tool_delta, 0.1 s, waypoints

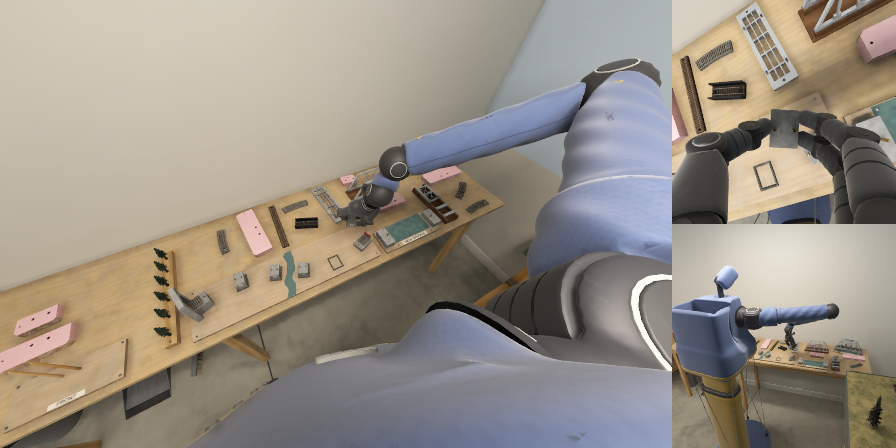R 63 696 561, -24 90 37, 97 25 1, 30, tips 0 -26 176, 15 26 178, -15 26 178. Base. Head -21 52. Camera 836, 0 79 61, 100 0 0

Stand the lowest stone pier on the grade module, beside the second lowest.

R442450510496489467486t500519493i500484495m500485495 B500500500 E504500
